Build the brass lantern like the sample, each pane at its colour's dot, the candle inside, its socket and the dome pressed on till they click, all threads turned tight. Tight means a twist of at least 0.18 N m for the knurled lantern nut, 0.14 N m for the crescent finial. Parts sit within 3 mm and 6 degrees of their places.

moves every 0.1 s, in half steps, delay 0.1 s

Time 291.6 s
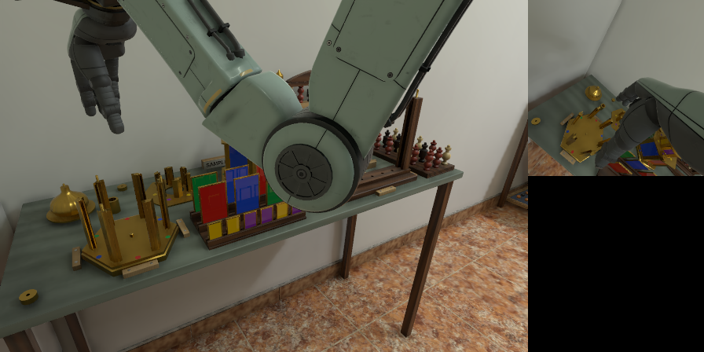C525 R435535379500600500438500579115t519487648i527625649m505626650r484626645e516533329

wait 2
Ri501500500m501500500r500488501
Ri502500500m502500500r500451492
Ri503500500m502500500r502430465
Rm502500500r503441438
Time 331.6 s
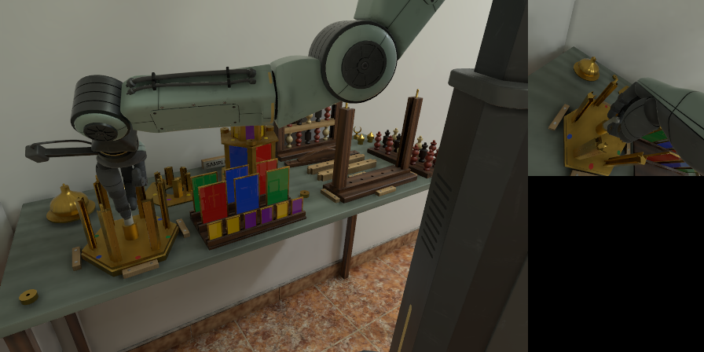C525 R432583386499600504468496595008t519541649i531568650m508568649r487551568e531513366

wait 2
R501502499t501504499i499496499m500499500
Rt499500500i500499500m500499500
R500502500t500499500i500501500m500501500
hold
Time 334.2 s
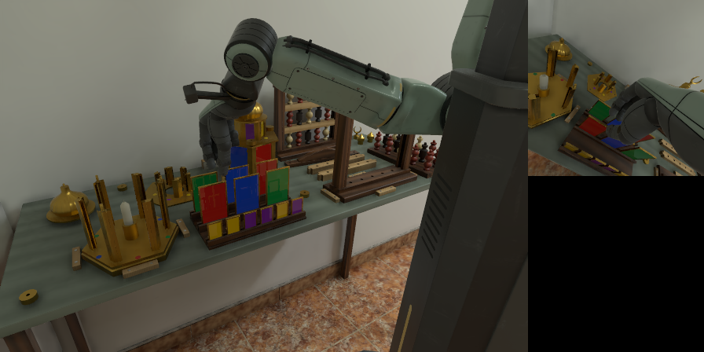C525 R478568403500600500452500588019t520537649i531575650m508575649r487548579e580531374

hold
hold
hold
R491504495
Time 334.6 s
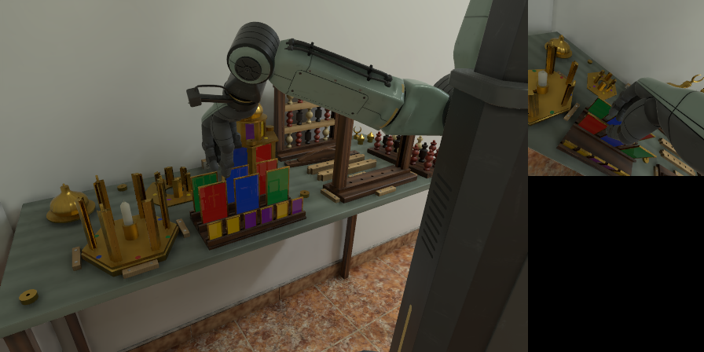C525 R479569403500600500453500588019t520537649i531575650m508575649r487548579e581531374

R481512491
R477520490
R480528489
R487532493
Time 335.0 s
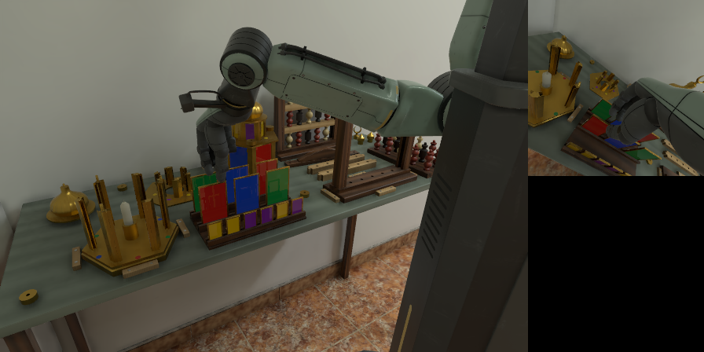C525 R475571402500600500453500588019t520537649i531575650m508575649r487548579e578531374

R494530497
R499524499
R500518500
hold
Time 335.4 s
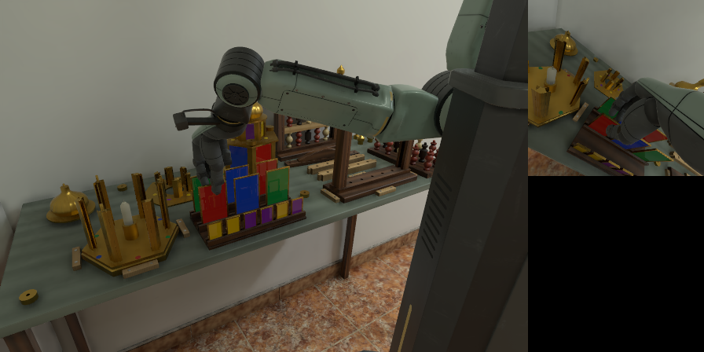C525 R473578401500600500453500588019t520537649i531575650m508575649r487548579e577531374

R500502500
hold
Rt500503500i500497500m500497501
Rt500505500i500495500m500496501
Rt500505500i500495500m500495500
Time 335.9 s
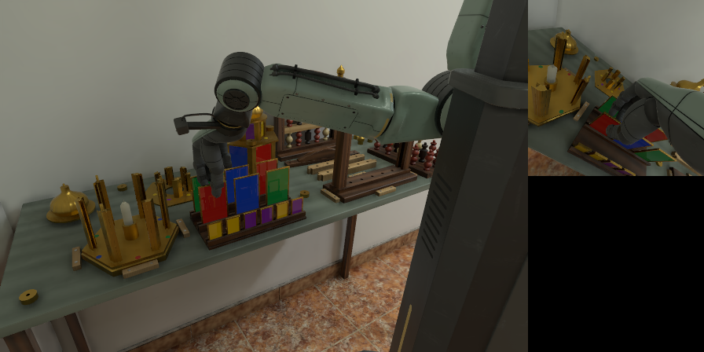C525 R473579401500600500453500588017t520538649i531575650m509574650r487548579e577531374

Rt500505500i500495500m500494500
Rt500505500i500495500m500494500
Rt500504500i500495500m500495500
Rt500505500i500495500m500494500
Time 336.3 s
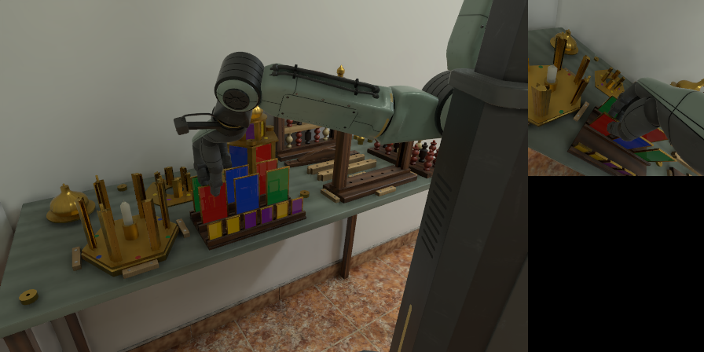C525 R473579401500600500453500588004t520544649i531568650m509567650r487548579e577531374

Rt500502499i500499499m499498499
Rt500509497i499497499m499496498r500500498
Rt501515494i498495497m499494496r500500496
Rt501516494i498493497m500493496
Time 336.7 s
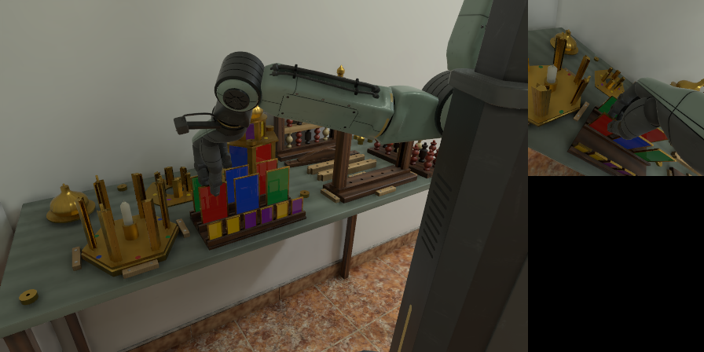C525 R473579401500600500453500588001t520546649i531566650m508565650r487549579e577531374

Rm499492496r500500497
Rm499492496r500500497
Ri499493498r500500497
Rr500501497
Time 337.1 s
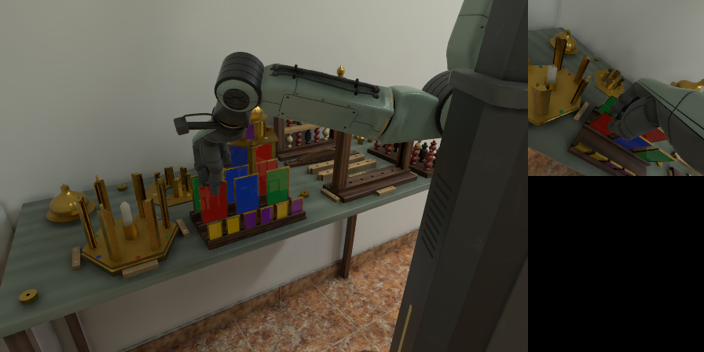C525 R473579401500600500453500588000t519547648i530565649m508565650r487549574e577531374

R501488499r500501497
R501466499
R499440501r500501497
R495420506501500501500
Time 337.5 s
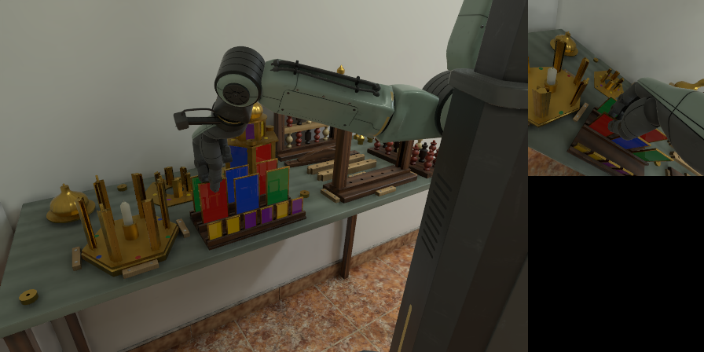C525 R474576401500600500453500588000t519547648i531565650m508565650r487550571e577531374

R483408509
R468406514501502501500r500502498
R450412516
R431422515501502499500
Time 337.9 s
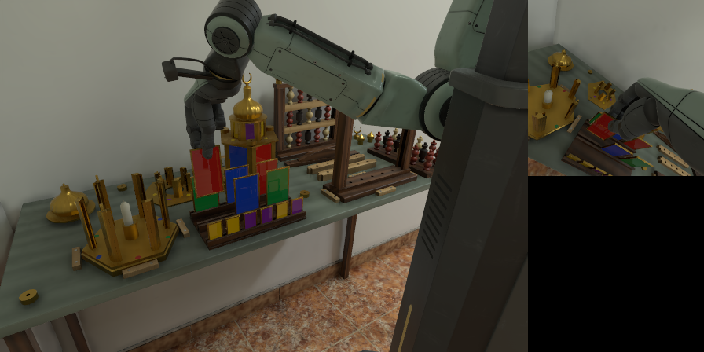C525 R470556403499600501453498588000t519547648i531565650m508565650r487551568e569530374

R417438510501504499500
R405454502503504500500
R398470496
R396484491503502503500
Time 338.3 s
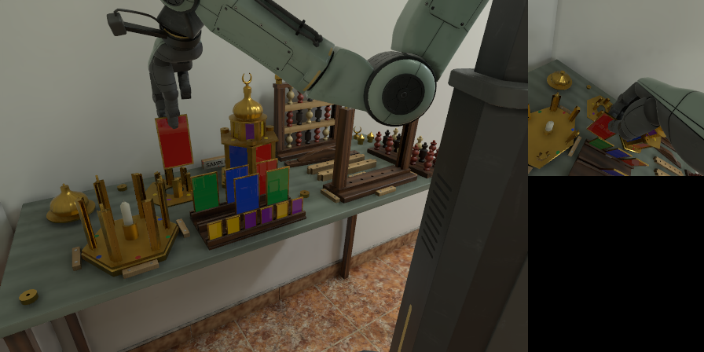C525 R452542405499600503455498589000t519547648i531565650m508565650r487552567e548523375

R402498486
R412508484
R431518486501500501500
R457524488
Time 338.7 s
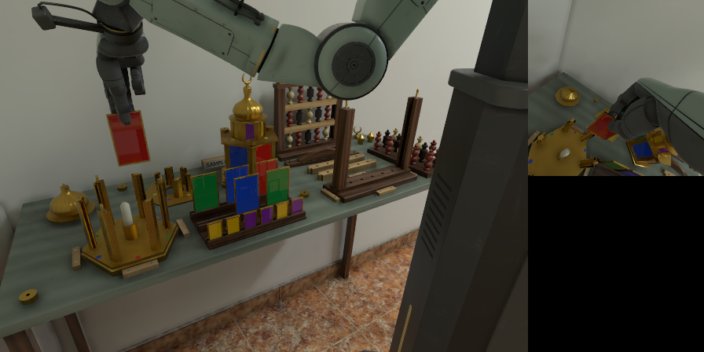C525 R430541403499600504456496590000t519547648i531565650m508565650r487552567e530512374

R477520492
R494510497500500503500
hold
hold
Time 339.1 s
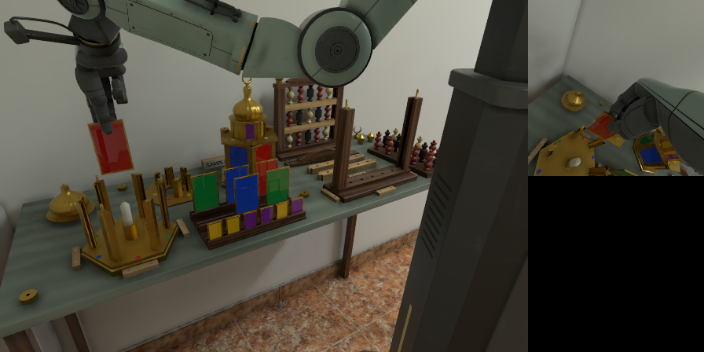C525 R424545401499600504456496590000t519547648i531565650m508565650r487552567e525509373

hold
hold
R500500500
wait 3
R500502500501498501500
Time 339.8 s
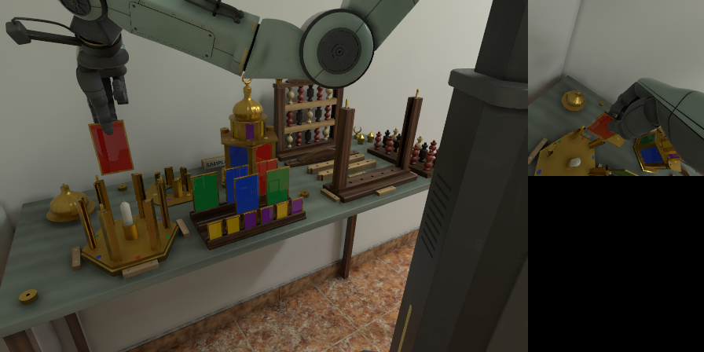C525 R424545401499600504456495590000t519547648i531565650m508565650r487552567e526510373

R499504499503494503500
R500504497502492504500
R501504499502492504500
R501508499503494503500
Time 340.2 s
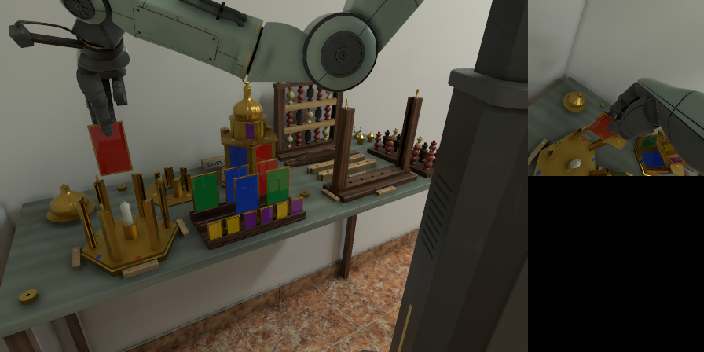C525 R424546401497600505453494588000t519547648i531565650m508565650r487552567e527511373

R500510500t502514496i498492497
R500510500
R500510500
R500510500
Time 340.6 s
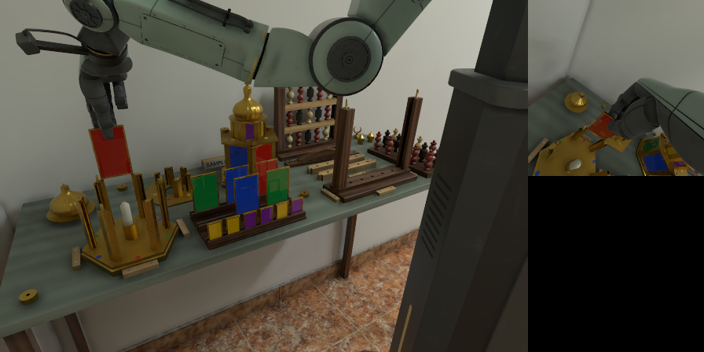C525 R424548401495600507451492587000t520547649i530565650m508565650r487552567e529512373

R501510501
R501508501
hold
hold
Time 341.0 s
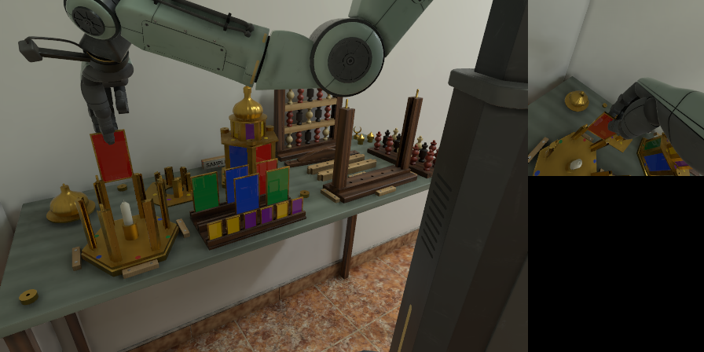C525 R424550401495600507451492587000t520547649i530565650m508565650r487552567e529512373

hold
R501514499
R500532500
R500548500
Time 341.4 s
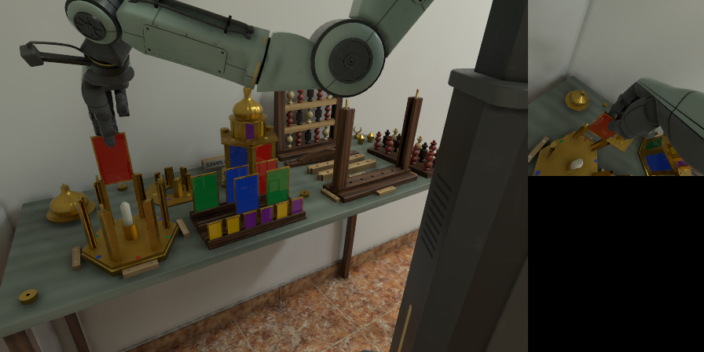C525 R424552401495600507451492587000t520547649i530565650m508565650r487552567e530513373

R500554500
R500558500
R500558500
R501554499
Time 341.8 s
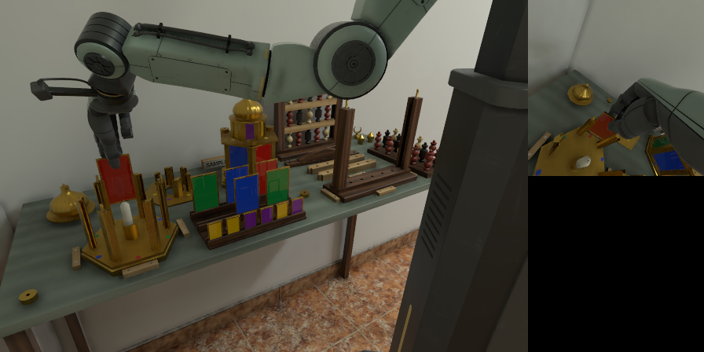C525 R423565401496600507451492587000t520547649i530565650m508565650r487552567e531513373

R501544499
R500534500
R501524501
R501512501
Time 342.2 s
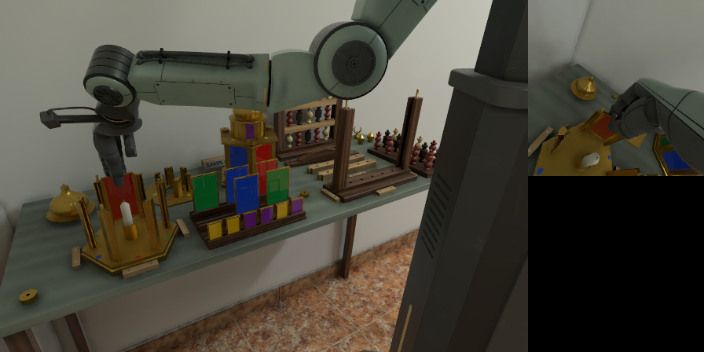C525 R424574401496600507451492587000t520547649i530565650m508565650r487552567e531513373

hold
hold
hold
R500502500t500507498i499496499m500496499
Rt500499500i500499500m500499500
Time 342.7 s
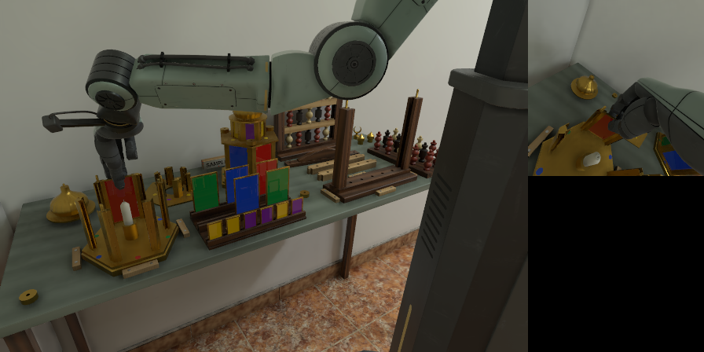C525 R424575401495600507451492587000t520547649i530565650m508565650r487552567e531513373

R500502500i500501500m500501500
hold
Rt500500499i500501500m500501500
R501496499t500499500i500501500m500501500
